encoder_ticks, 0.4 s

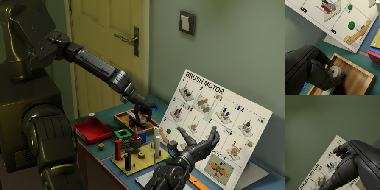R joints -6 53 -3 125 30 -6 119, 505 -220 250, 42 89 16, 90 -43 1, 81, tips 13 -10 103, 18 89 104, 3 90 105, -11 90 102, -24 88 86. L joints 91 55 -112 109 51 -45 58, 536 206 53, -2 1 -100, -97 25 2, 10, tips 10 -24 104, 12 -56 105, 6 -37 54, -8 -35 48, -18 -34 43. Torso joints 669. Base. Camera -99 -1059 884, 40 80 -45, 90 -45 0
1984,2650,2016,3468,2389,1981,3401,81,13,-10,103,18,89,104,3,90,105,-11,90,102,-24,88,86,3081,2676,770,3287,2629,1531,2710,10,10,-24,104,12,-56,105,6,-37,54,-8,-35,48,-18,-34,43,669,0,0,2048

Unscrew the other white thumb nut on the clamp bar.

1984,2649,2014,3465,2389,1983,3400,81,13,-10,103,18,89,104,3,90,105,-11,90,102,-24,88,86,3077,2550,771,3282,2572,1184,3265,0,15,-40,99,15,-36,98,6,-38,53,-8,-36,47,-18,-34,43,670,0,0,2048
